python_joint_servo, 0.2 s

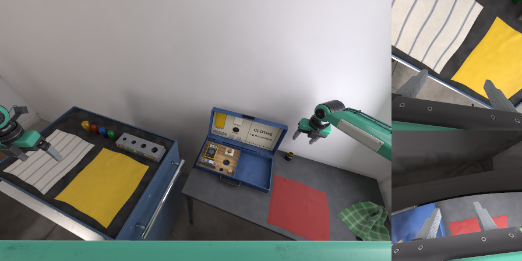R joints 53 60 -66 78 69 -73 39, 625 -517 189, 11 -5 -99, -37 -93 1, 64. L joints -12 87 4 110 84 -83 20, 441 544 322, 0 0 -100, 0 -100 0, 110. Torso joints 842. Base. Head 0 49. Camera 132 0 829, 65 0 -76, 0 -100 0
right.servo_j([0.921, 1.049, -1.143, 1.369, 1.210, -1.270, 0.677])
right.gripper.move(0.064)
left.servo_j([-0.214, 1.519, 0.067, 1.918, 1.473, -1.450, 0.347])
left.gripper.move(0.110)
torso.move(0.842)
base.move(0.000, 0.000, 0.000)
head.move(0.002, 0.860)

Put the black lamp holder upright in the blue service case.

right.servo_j([0.888, 0.984, -1.165, 1.235, 1.195, -1.185, 0.621])
left.servo_j([-0.221, 1.514, 0.081, 1.919, 1.470, -1.458, 0.346])
torso.move(0.841)
head.move(0.004, 0.859)
